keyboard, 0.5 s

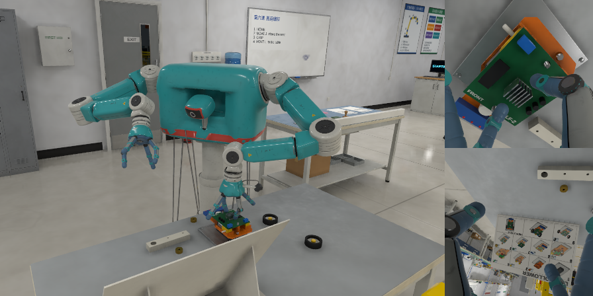R -266 379 1028, 6 79 -61, 95 -23 -20, 96, tips 0 -55 123, 96 0 109, 0 55 123, -93 0 112. L 41 551 1016, -2 100 1, 55 2 -83, 39, tips 0 26 123, 96 0 109, 0 -26 123, -91 0 114. Base. Camera 1498, 1 30 95, 100 -2 0

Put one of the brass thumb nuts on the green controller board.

L> a31 r30 s16 k8 q25 j10 x1 ring -2 0 -2
